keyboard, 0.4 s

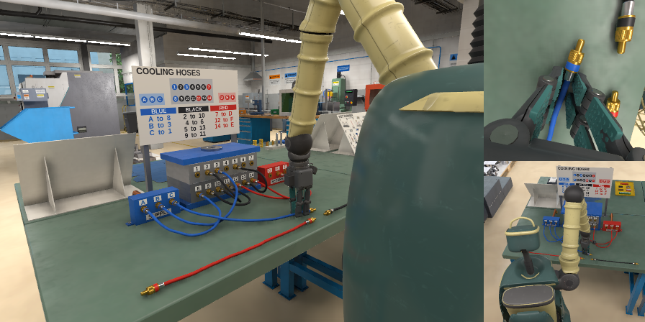R 184 372 931, 3 100 1, 37 0 -93, 16. Base. Camera 391, -1 21 98, 100 3 0

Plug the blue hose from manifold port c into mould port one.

> a1 x10
